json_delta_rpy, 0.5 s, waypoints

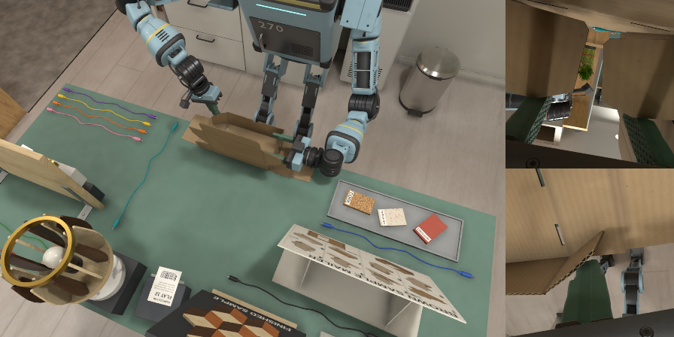R 425 -151 916, 0 29 -96, -3 -96 -29, 0. L 497 98 937, -3 -100 -7, 100 -3 3, 70. Base. Camera 1061 320 1913, -41 -22 -88, -38 92 -6

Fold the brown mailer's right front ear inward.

{"right": {"position": {"x": 14.1, "y": 78.4, "z": -0.7}, "rotation": {"roll": 7.0, "pitch": -0.5, "yaw": 0.2}}, "left": {"position": {"x": -2.0, "y": -0.8, "z": -12.9}, "rotation": {"roll": 0.7, "pitch": 0.2, "yaw": -0.1}, "grip": 0.64}}
